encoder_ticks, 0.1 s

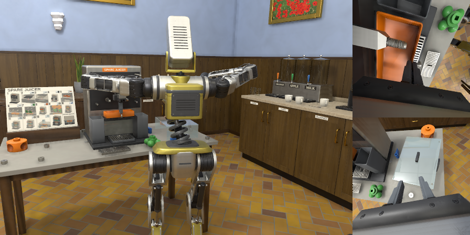R joints 118 56 -117 122 77 -45 39, 480 -143 286, 54 36 -76, 56 -83 1, 40. L joints 96 63 -97 100 94 -89 -36, 441 323 217, -2 -1 -100, -95 -31 2, 2. Torso joints 404. Base. Camera -1352 245 565, 96 -16 -21, -16 -99 2
3391,2681,718,3434,2922,1533,2494,40,3144,2769,950,3183,3116,1035,1643,2,404,0,0,2048

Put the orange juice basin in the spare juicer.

3391,2681,718,3434,2922,1533,2494,40,3144,2749,949,3146,3124,1016,1624,0,404,0,0,2048
